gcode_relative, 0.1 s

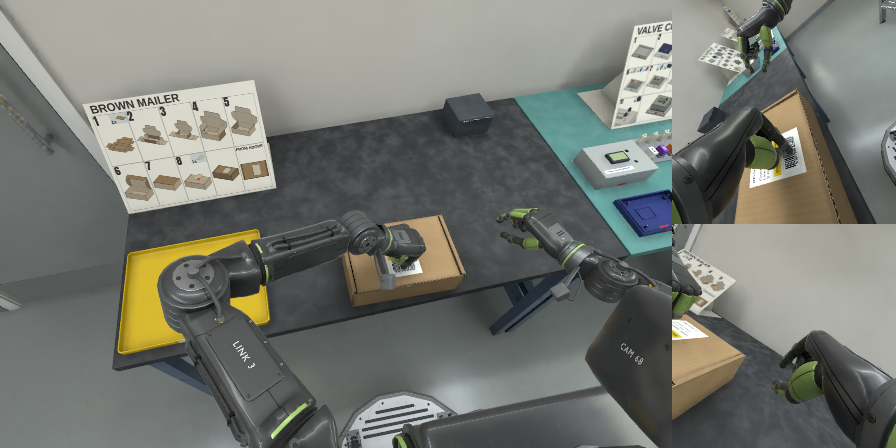R 457 -230 142, 59 32 -74, 73 20 66, 10, tips 15 29 124, 15 64 126, 7 43 74, -10 40 66, -21 39 60. L 429 3 93, 2 -8 -100, -17 98 -9, 0, tips 7 -49 121, 18 -43 123, 6 -45 63, -10 -43 56, -22 -42 51. Base. Camera 84 218 848, 54 -9 -84, -17 -98 -1

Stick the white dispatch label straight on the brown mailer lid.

T1 G91 G1 X0.0 Y0.0 Z0.0 A0.0 B0.0 C0.0 S9.1
T2 G91 G1 X0.0 Y0.0 Z0.0 A0.0 B0.0 C0.0 S0.5
